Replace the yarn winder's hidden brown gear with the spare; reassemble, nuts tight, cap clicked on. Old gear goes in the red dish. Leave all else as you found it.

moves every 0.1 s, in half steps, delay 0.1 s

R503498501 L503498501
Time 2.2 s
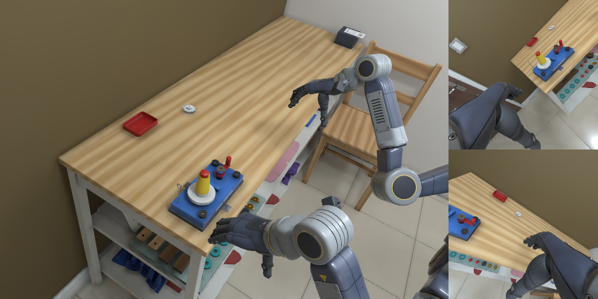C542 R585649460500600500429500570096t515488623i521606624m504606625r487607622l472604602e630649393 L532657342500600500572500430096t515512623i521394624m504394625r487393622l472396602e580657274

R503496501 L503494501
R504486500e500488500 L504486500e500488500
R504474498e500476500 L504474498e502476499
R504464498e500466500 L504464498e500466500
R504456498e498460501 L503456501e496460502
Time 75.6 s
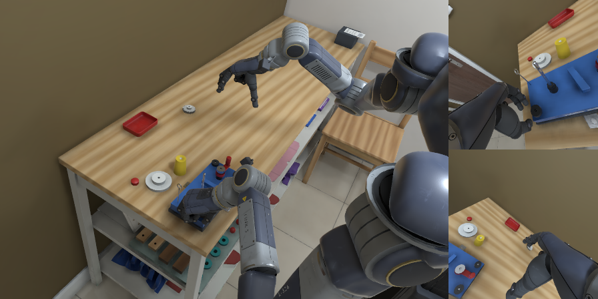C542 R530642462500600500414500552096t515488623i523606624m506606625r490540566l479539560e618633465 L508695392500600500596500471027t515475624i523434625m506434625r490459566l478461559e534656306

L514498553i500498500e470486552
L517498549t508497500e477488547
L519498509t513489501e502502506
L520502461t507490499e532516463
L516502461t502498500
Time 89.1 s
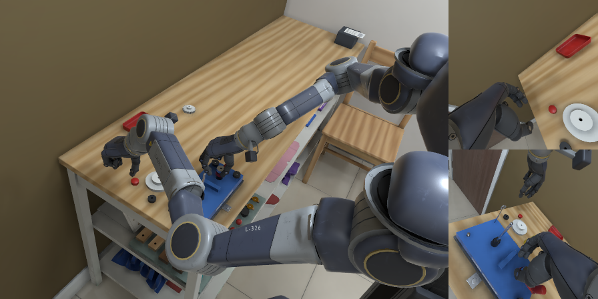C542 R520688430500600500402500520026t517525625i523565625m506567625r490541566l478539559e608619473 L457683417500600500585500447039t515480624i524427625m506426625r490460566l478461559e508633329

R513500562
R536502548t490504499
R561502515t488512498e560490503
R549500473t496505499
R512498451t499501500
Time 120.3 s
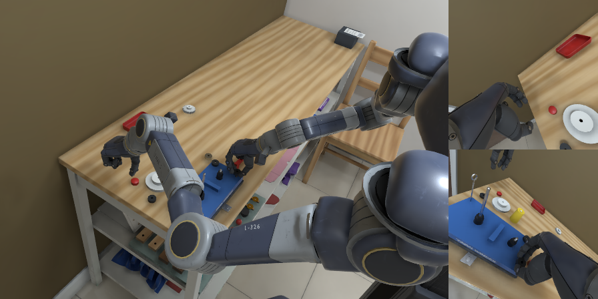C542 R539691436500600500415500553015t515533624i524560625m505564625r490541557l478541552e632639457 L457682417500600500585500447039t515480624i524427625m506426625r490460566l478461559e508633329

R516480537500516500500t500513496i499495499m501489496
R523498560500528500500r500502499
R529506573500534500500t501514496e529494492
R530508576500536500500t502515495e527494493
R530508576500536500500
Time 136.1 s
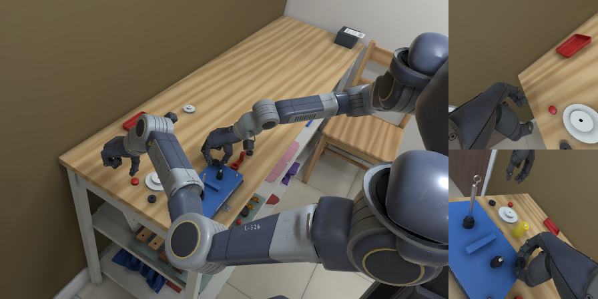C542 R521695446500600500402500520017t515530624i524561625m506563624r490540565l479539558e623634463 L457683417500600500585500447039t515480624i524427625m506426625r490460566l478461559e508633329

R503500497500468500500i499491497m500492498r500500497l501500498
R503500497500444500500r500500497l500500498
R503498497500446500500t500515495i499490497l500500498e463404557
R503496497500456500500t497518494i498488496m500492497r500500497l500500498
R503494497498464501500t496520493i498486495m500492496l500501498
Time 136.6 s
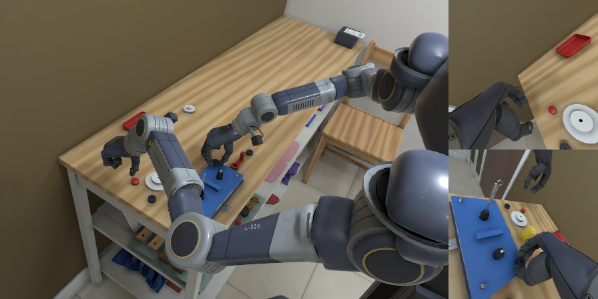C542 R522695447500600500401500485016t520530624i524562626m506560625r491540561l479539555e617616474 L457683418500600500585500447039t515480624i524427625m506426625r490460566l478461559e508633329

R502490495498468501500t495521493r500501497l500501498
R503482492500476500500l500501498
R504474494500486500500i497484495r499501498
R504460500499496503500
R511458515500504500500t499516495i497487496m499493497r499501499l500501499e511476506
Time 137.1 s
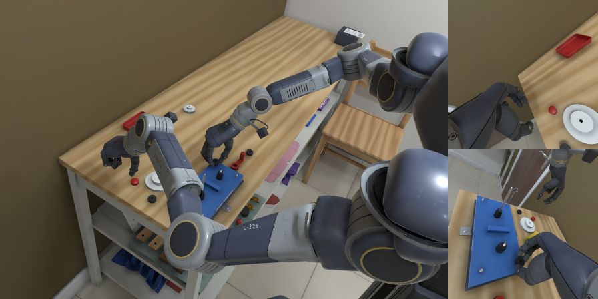C542 R522692447500600500407500464015t514531624i525562626m506561625r490541557l479541552e615609477 L457683418500600500585500447039t515480624i524427625m506426625r490460566l478461559e508633329

R517484545500516500500t501513496i497490496m499494497e523482503
R525512574500528500500t503513496r500501499
R529536583500530500500r500501499
R529550579500528500500t504514496i498491497m500494498
R526550561500524500500e515530489
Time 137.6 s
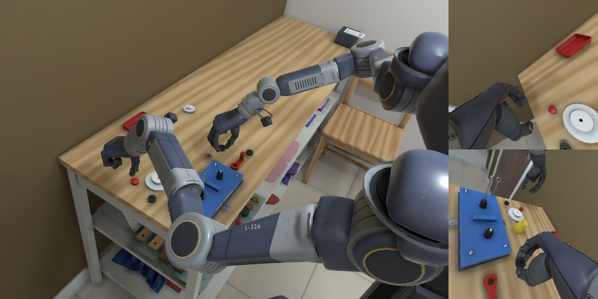C542 R528694464500600500401499484016t512530624i524561625m506561624r490542556l478542551e625610475 L457683417500600500585500447039t515480624i524427625m506426625r490460566l478461559e508632329

R517544540500516500500e503522492
R509538520502508499500r500501500
R502532506m500495498
R501518497
Rt503515496
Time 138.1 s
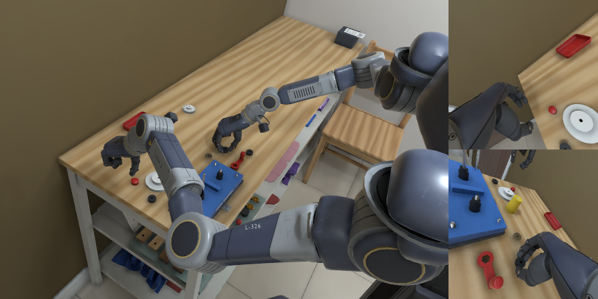C542 R531705472500600500400500494016t513530624i524561625m506561624r490543556l478542551e625615473 L457683417500600500585500447039t515480624i524427625m506426625r490460566l478461559e508632329

R503500497500500500500t504516495i498490497
Rt504518494i498488496m500493497
R501500497t504521493i498487496m500492497
Rt503516495i498490497m500494498
Rt501505499i499497499m500498499
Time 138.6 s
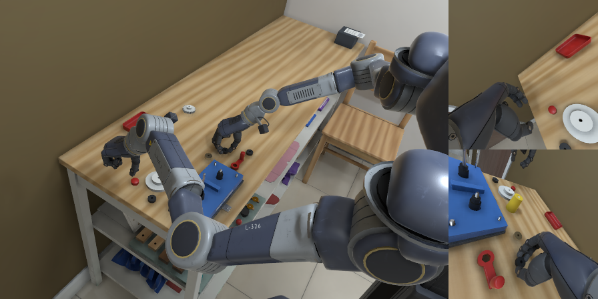C542 R531705472500600500400500494015t514531624i525561626m506561624r490543556l478542551e625616473 L457683417500600500585500447039t515480624i524427625m506426625r490460566l478461559e508632329

Rt500499500i499501500m500501500
Rt500498500i499502500m500502500
Rt500497500i500503500m500503500
Rt500496500i500504500m500504500
Rt501494500i500507499m500507500r500498503l500499504
Rt501497500i500507499r500499503l500499503
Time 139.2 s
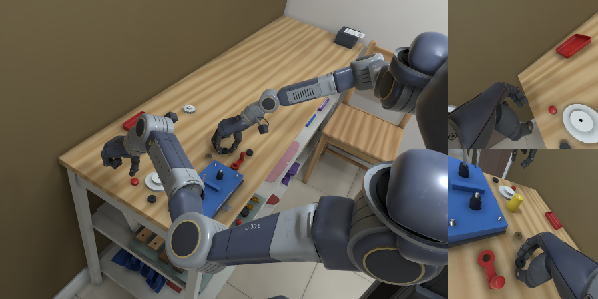C542 R531705472500600500400500494027t514525624i524567626m506566625r490543557l478541552e625616473 L457683417500600500585500447039t515480624i524427625m506426625r490460566l478461559e508632329

Ri499504500m501504501r500498506l501498506
Rl500499503
R501494497l500500503
R500476496i500499500r500500502l500500502
R500454489500496500500r500500502
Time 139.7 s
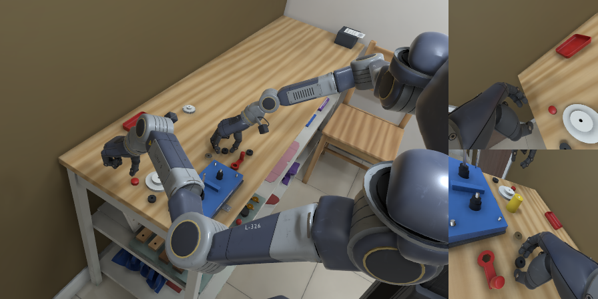C542 R531703472500600500400500494032t515524624i523571625m506570626r490541563l478540557e625614474 L457683417500600500585500447039t515480624i524427625m506426625r490460566l478461559e508632329

R494446470500484500500r500500502
R490450450500474500500r500500502l501500501
R486456441500468500500e484482509
R485458439500466500500e480484509
R486464436500466500500l500500501e475490507
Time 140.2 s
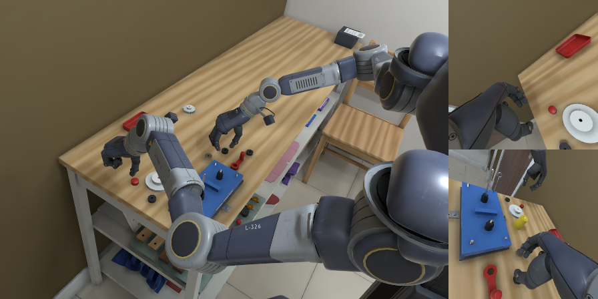C542 R528690460500600500404500470032t515524624i523570625m507570626r490541566l479539559e623608476 L457683417500600500585500447039t515480624i524427625m506426625r490460566l478461559e508633329

R486468436500466500500
R487470438500468500500
R487472438500468500500
R487480438500466500500
R487486438500466500500e456504499
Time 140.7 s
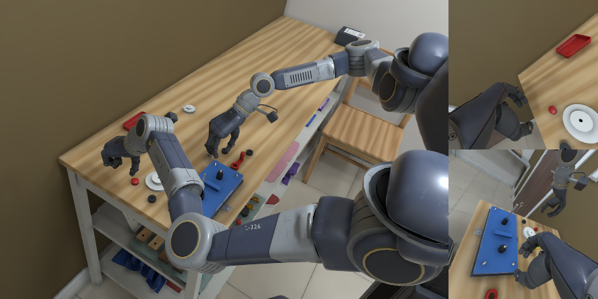C542 R524683443500600500419500441032t515524624i523570625m507570626r490541566l478539560e615608477 L457682417500600500585500447039t515480624i524427625m506426625r490460566l478461559e508633329

R487492438500468500500e454504498
R485498439500468500500e450510495
R487506438500466500500e446516490
R488512440500468500500e449520487
R490534456500476500500e458530483
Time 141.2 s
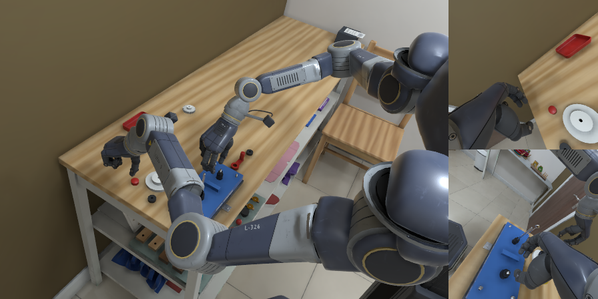C542 R519683426500600500442500419032t515524624i523570625m507570626r490541566l478539560e602611475 L457682417500600500585500447039t515480624i524427625m506426625r490460566l478461559e508633329

R495556472500486500500e471536482
R498556486498494501500e484536483
R502542495
R504522498
R503506497m500501500
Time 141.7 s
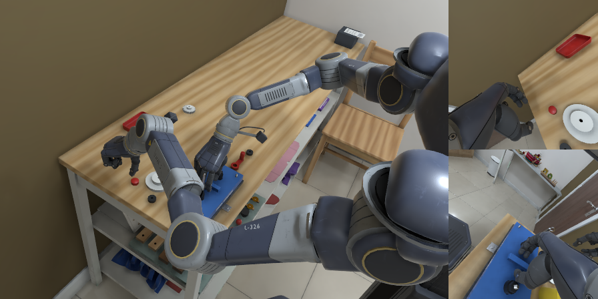C542 R519696423500600499447499415031t515524624i523570625m506570625r490541566l478539560e598618472 L457683418500600500585500447039t515480624i524427625m506426625r490460566l478461559e508633329

hold
R501498497
Rt500503501i500496500m500496500
Ri500495500m500495500
Rt500504500i500495500m500495500
Rt500506500i500495500m500495500
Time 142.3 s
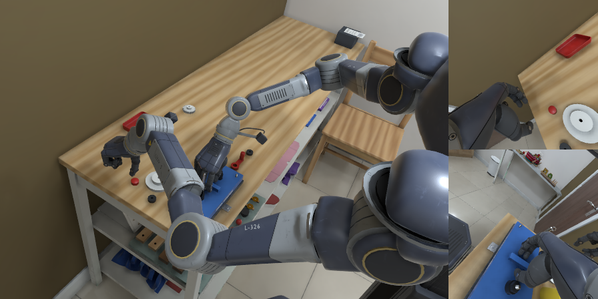C542 R519696423500600499447499415025t515526625i524567625m506566625r490541566l478539560e598618471 L457683417500600500585500447039t515480624i524427625m506426625r490460566l478461559e508633329

Ri500495500m500495500
Rt500504500i500495500m500495500
Rt500505500i500495500m500494500
Rt500505500i500495500m500499500
Rt500505500
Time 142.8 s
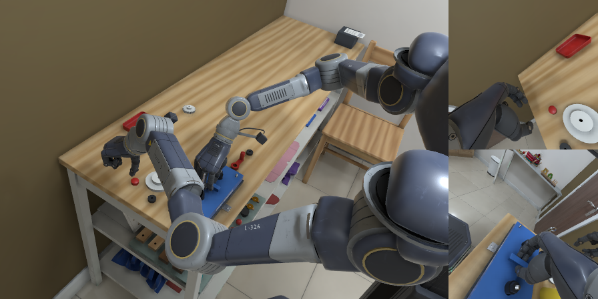C542 R519696423500600499447500415012t515533625i524560626m506560626r490541566l478539560e598618471 L457683417500600500585500447039t515480624i524427625m506426625r490460566l478461559e508633329

Rt501505498i500497499m500496498
Rt501513495i499494497m500491496r500500498l500500498
Rt502520492i498490496m499488495r500500497l501500497
R501494497t502520492i498489496
R502474499t502520492i498489496m499489495r500500497l501501497
R502450499r500500497
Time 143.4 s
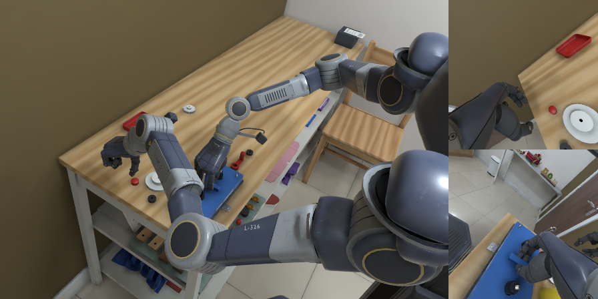C542 R519695423500600499447500415009t515535624i524559625m506559625r490541563l479539557e598617472 L457683417500600500585500447039t515480624i524427625m506426625r490460566l478461559e508633329

R502434499t502519493m500488495l500500498e497462514
R502428499r500500497l500500498e498454516
R502426499
R502426499r500501497l500501498
R501426497
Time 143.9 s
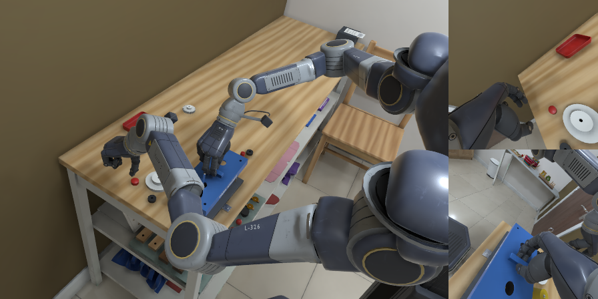C542 R519677423500600500447500415009t515535624i524559625m507559626r490541559l479540554e599606476 L457683417500600500585500447039t515480624i524427625m506426625r490460566l478461559e508633329

R501428497e497460508
R499432503m498488494r499501498l500501498e499462507
R496442515500504500500e502470506
R485466548500514500500e508486503
R475490580500520500500e512500502
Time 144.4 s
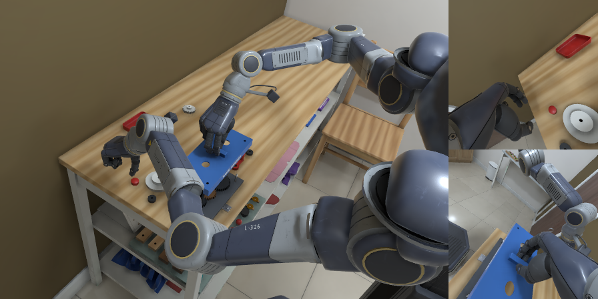C542 R518659426500600500445500417009t515535624i524559625m506559626r490542556l478542551e601598478 L457683417500600500585500447039t515480624i524427625m506426625r490460566l478461559e508633329

R471508595500522500500e506510499
R471520595500524500500e504516498
R471532591500524500500e494522496
R471544586500522500500e486528493
R473550585502520499500e483530490
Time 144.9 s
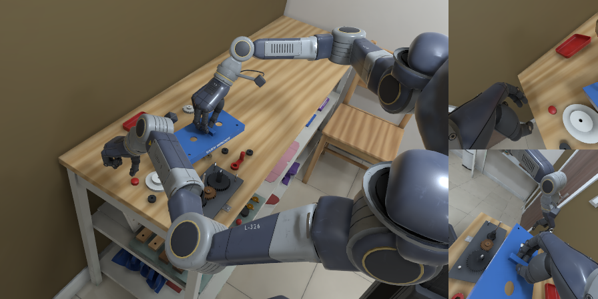C542 R509665452500600499428499431009t515535624i524559625m506559626r490542556l478542551e602603477 L457683418500600500585500447039t515480624i524427625m506426625r490460566l478461559e508633329

R475550585503520501500e476530489
R474552583501522502500e470530487
R475554580500522500500
R478564570502518499500
R480572556503514501500
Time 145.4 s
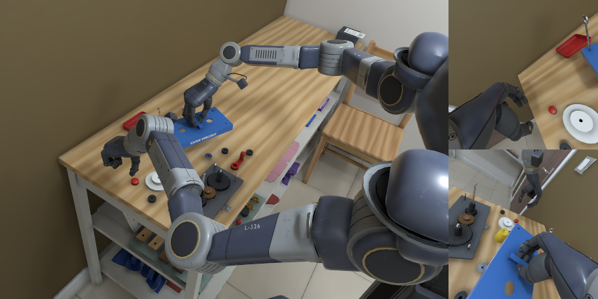C542 R502680476501600498415500447009t515535624i524559625m506558626r490542556l478542551e593612473 L457683418500600500585500447039t515480624i524427625m506426625r490460566l478461559e508633329

R488568538503510501500
R494556522503506501500
R498542510501504502500
R501532502
R501516497
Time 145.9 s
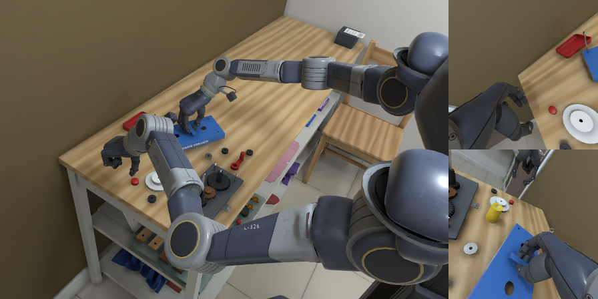C542 R499697485500600499412499453009t515535624i524559625m506558626r490542556l478542551e584620466 L457683417500600500585500447039t515480624i524427625m506426625r490460566l478461559e508633329

hold
R502498495502500499500
hold
hold
Rt501515495i498491497m500492496r500501500
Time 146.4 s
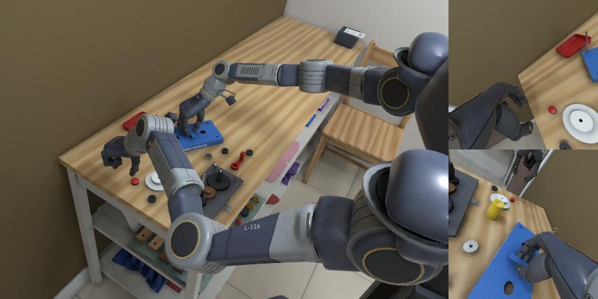C542 R499699485500600499412500453009t515534624i524558625m506558625r490542556l478542551e584620466 L457683417500600500585500447039t515480624i524427625m506426625r490460566l478461559e508633329

R501498497t500505499i499497499m500497499
Rt500499500i500501500m500501500r500499500
Rt500498500i500503500m500502500r500499500
Rt500497500i500504500m500504500
Rt500497500i500504500m500504500
Rt500489500i500511500m500512500r500499502l500498504
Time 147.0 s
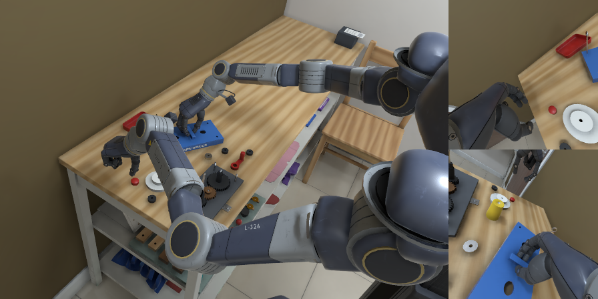C542 R499699485500600499412500453017t515530624i524562625m506562625r490542556l478542551e584620466 L457683417500600500585500447039t515480624i524427625m506426625r490460566l478461559e508633329

Rt500482500i500518500m500519500r500499506l500499503
Rt500481500i500520500m500520500l501498506
Rl501500503
Rr500500502l500500503
Rr500500502l500500502
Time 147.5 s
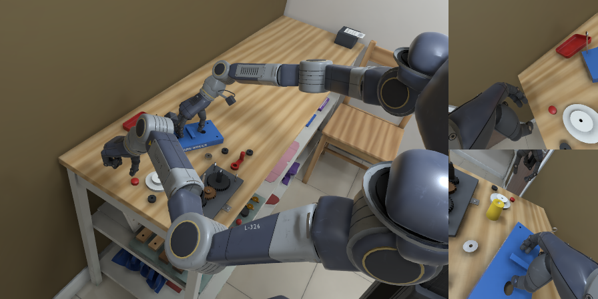C542 R499699485500600499412500453060t515510625i524584625m506584625r490541562l478540557e584620466 L457682417500600500585500447039t515480624i524427625m506426625r490460566l478461559e508633329

Rr500500502
Rr500500502
R503494497r500500502l501500501
R504478490500504500500r500500502e514486513
R506462478500508500500e534480524
R513462460500516500500l500499501e552478530
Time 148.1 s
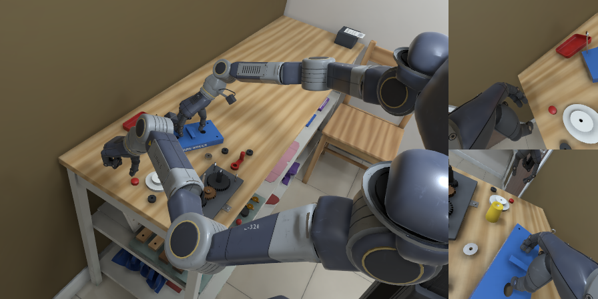C542 R500695483500600499410500456061t515509625i524585625m506584625r490540566l479540559e589618469 L457683417500600500585500447039t515480624i524427625m506426625r490460566l478461559e508633329

R520470439500526500500
R522474430500530500500
R520474424500530500500
R519476422500530500500
R519478427500530500500
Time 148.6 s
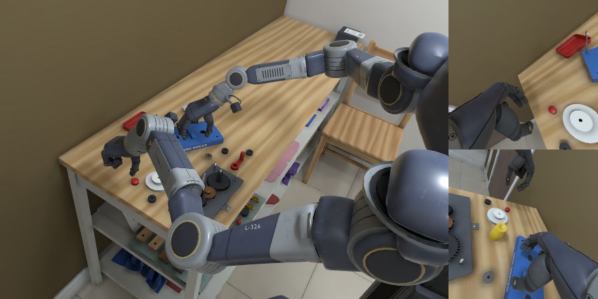C542 R505688465500600501402500481061t515509625i524585625m506584625r490540566l479539560e601606477 L457682417500600500585500447039t515480624i524427625m506426625r490460566l478461559e508633329

R519482431497528499500e494462507
R520484429497528499500e511512500
R522484425498530501500e523554492
R522482423500534500500e515570485
R522484419502536499500e500570478
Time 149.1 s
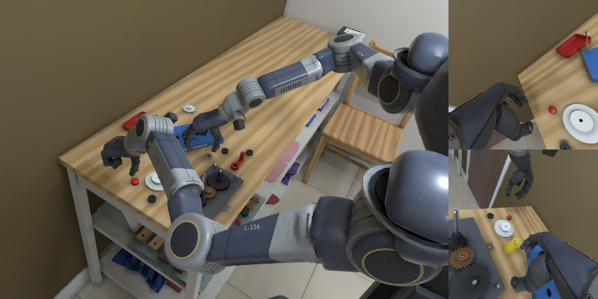C542 R511683445500600499400500509061t515509625i524585625m506584625r490540566l479539560e605610476 L457682417500600500585500447039t515480624i524427625m506426625r490460566l478461559e508633329

R521494417502536499500e484570472
R520514420500536500500e474572465
R520536424500534500500e469572459
R519554438502528499500e472566455
R515560452502520499500
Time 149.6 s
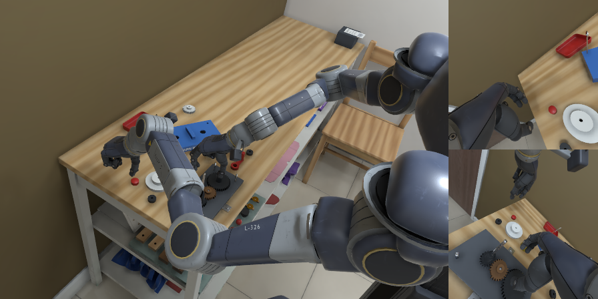C542 R516690424500600500408500540061t515509625i524585625m506584625r490540566l479539560e599629466 L457683417500600500585500447039t515480624i524427625m506426625r490460566l478461559e508633329

R510554472500510500500
R505544487500504500500
R502536495
R501528497
R502514499
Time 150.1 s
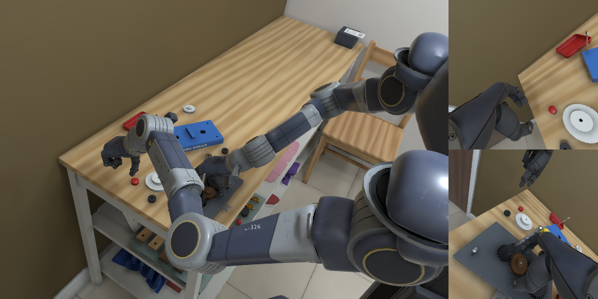C542 R517702420500600500411501545061t515509625i524585625m506584625r490540566l479539560e599637460 L457683417500600500585500447039t515480624i524427625m506426625r490460566l478461559e508633329

hold
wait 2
Rm501500500
Rt500505500i500495500m500495500
hold
Ri500495500m500495500
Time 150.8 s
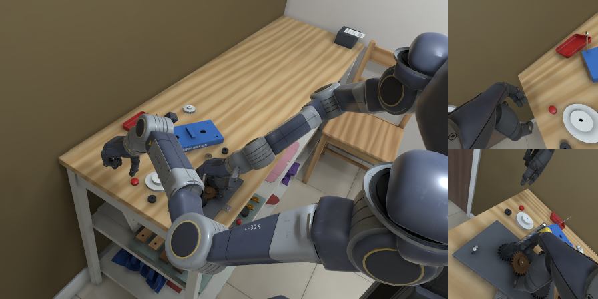C542 R517702420500600500411500545054t515512625i524581625m506582625r490540566l479539560e599637460 L457683417500600500585500447039t515480624i524427625m506426625r490460566l478461559e508633329

Rt500504500i500495500m500495500
Rt500504500i500495500m500495500
Rt500504500i500495500m500495500
Rt500499500i499500500m500495500
Rm500495500
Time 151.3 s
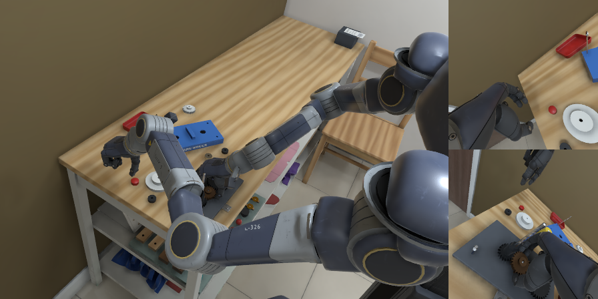C542 R517702420500600500411500545046t515515625i524577626m506575625r490540566l479539560e599637460 L457683417500600500585500447039t515480624i524427625m506426625r490460566l478461559e508633329

Rt500501500i500499500m501500500
Rt501508499i500496499m500499499r500500499l500500499
Rt501514498i500494499m500497499r500500497l501500497
Rt501516497i499492499m499494498
R502494499m500493498r500500497l501501497
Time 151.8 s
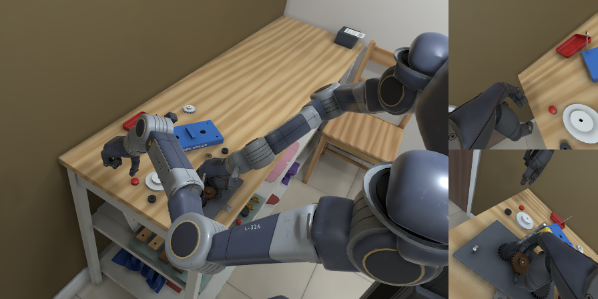C542 R517702420500600500411501545044t515517624i524577625m506574625r490540564l479539557e599637460 L457683417500600500585500447039t515480624i524427625m506426625r490460566l478461559e508633329

R502478499i499491499m500492498r500500497l501501497e492490508
R498462501e491484510
R495458504501500502500t500514498r500500497l500500498e492482512
R488458514l500500498
R474458531502498504500r500501497l500500498
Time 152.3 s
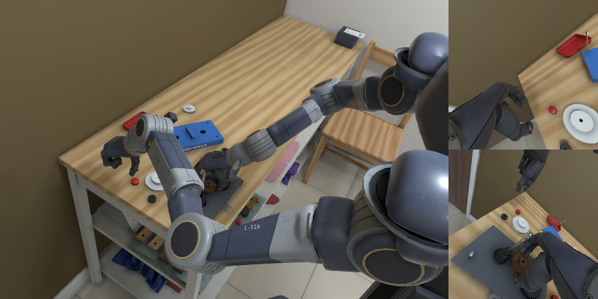C542 R515693422500600500411500545043t515516624i524576625m506573625r490540560l479540554e598633463 L457683417500600500585500447039t515480624i524427625m506426625r490460566l478461559e508633329

R461456547502496506500
R452456560502496506500i499493499m500494499r500501498l500501498
R444456567502496506500e486458523
R442456568503496507500e483456522
R440456569503496507500m500493498r500501499l500501499e486460517
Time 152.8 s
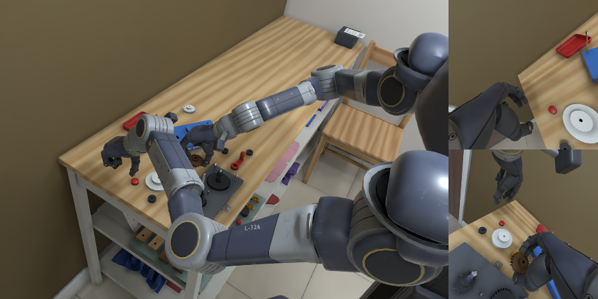C542 R501682439494600502409494541043t514517624i524576625m506574625r490541557l478541551e595623469 L457683417500600500585500447039t515480624i524427625m506426625r490460566l478461559e508633329

R443458570503494507500e484462513
R443458570503494507500e483464512
R442458568503496507500t502515498r499501499e477466508
R442458568503496507500e474464505
R442458568504496509500e472468501
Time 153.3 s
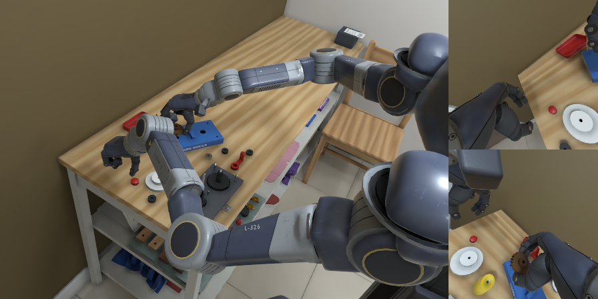C542 R484670459488599504408488536043t515517624i524576625m506573625r490543556l478541551e590612472 L457682417500600500585500447039t515480624i524427625m506426625r490460566l478461559e508633329

R443458570504496509500e469470498
R442458568501496508500e467472494
R443458570503496507500e459474489
R443458570503496507500
R444458567503494507500
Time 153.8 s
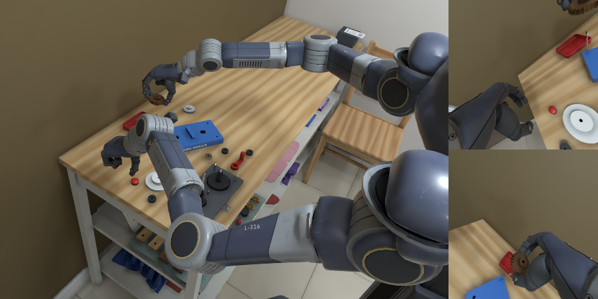C542 R467659479481598506407480532043t515517624i524576625m506573625r490543556l478542551e580605470 L457683417500600500585500447039t515480624i524427625m506426625r490460566l478461559e508633329

R444458567503494507500
R447462564505496507500
R457474551505498507500
R473488533502498506500
R491496515
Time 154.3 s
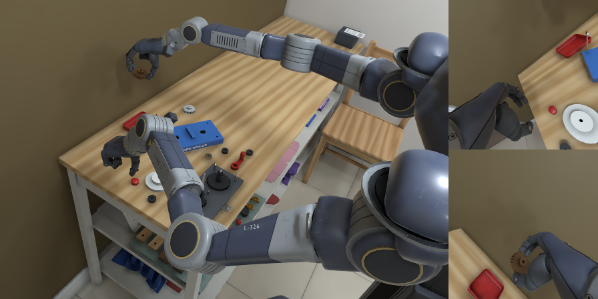C542 R454651495475597507408475528043t515517624i524576625m506573625r490543556l478542551e565603460 L457683417500600500585500447039t515480624i524427625m506426625r490460566l478461559e508633329

hold
hold
hold
hold
R502498495
R504498494
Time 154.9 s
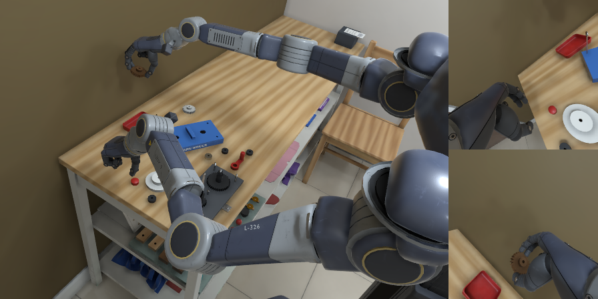C542 R453651496475597507408474528043t515517624i524576625m506573625r490543556l478542551e564603459 L457683417500600500585500447039t515480624i524427625m506426625r490460566l478461559e508633329

R506498493
hold
hold
R505496496
hold
